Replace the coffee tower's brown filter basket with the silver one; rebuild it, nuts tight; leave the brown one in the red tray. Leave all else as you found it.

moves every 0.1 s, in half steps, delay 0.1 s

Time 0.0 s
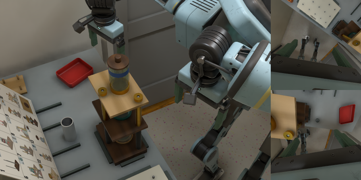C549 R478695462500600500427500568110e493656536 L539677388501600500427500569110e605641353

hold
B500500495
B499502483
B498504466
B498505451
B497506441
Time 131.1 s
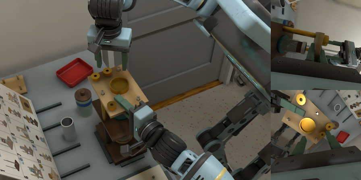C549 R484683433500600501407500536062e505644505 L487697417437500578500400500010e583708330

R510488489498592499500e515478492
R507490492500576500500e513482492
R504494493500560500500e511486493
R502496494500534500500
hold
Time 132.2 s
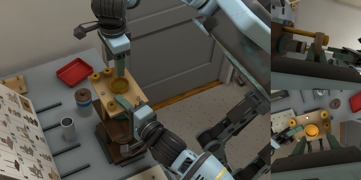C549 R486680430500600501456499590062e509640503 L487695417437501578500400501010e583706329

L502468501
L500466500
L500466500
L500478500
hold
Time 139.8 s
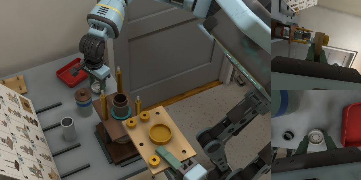C549 R464762483500600500424500565047e501682546 L515688369437500578500400500010e622711316

R500510500
R500512500
R500512500
R500510500
R500500500
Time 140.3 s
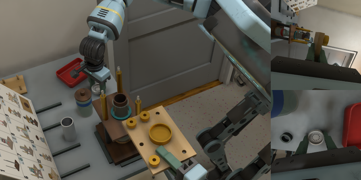C549 R464764483500600500424500565047e501683545 L515688369437500578500400500010e622711316

hold
hold
hold
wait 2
R502500501500500500513
hold
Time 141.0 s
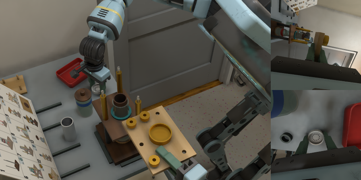C549 R464764483500600500424500565047e501683545 L515688369437500578500400500010e622711316

hold
hold
R500496500
R500478500
R499452497500502500496
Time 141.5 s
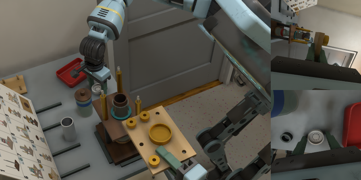C549 R464763483500600500424500565060e501682546 L514688369437500578500400500010e622711316

R496428486500506500500
R493412472500510500500
R487410458500512500500e490462467
R482410447500512500500e488454454
R486412440500512500500
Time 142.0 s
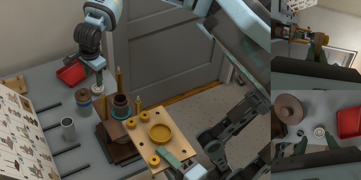C549 R461740474500600500430500572056e500673540 L515688369437500578500400500010e622711316

R495418435500512500500
R507420430500512500500
R520424429500512500500
R535430429500512500500e501456448
R545434431500512500500
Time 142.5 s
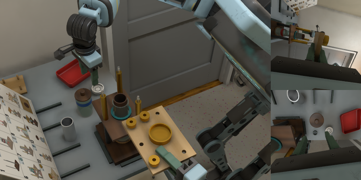C549 R464718455500600500439500580056e498663525 L514688369437500578500400500010e622711316

R551438431500512500500
R557444433500512500500
R561446432500512500500e512462451
R565450433500512500500e515460448
R560462436498512499500e513470449
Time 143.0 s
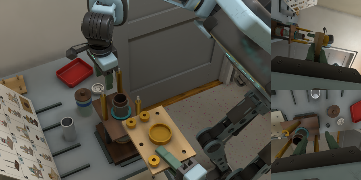C549 R480702436500600501449499586056e501652510 L515688369437500578500400500010e622711316

R553480442498510499500
R538502458500508500500
R523518476500506500500
R510516491
hold
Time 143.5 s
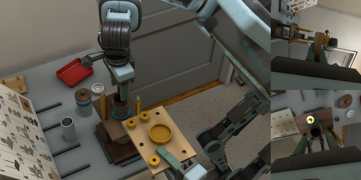C549 R489702426500600500456500590056e502650503 L515688369437500578500400500010e622711316

hold
hold
R500522500
R499544502
R497548501
R497538501e496510501
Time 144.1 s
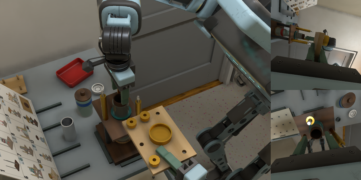C549 R489707426500600500455500589056e501653503 L515688369437500578500400500010e622711316

R500522500
R502506501
hold
R499500502500500500477
hold
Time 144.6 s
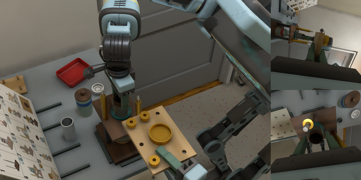C549 R489713426500600500455500589055e500654503 L515688369437500578500400500010e622711316

hold
hold
hold
hold
R500476500500500500490
R500452500
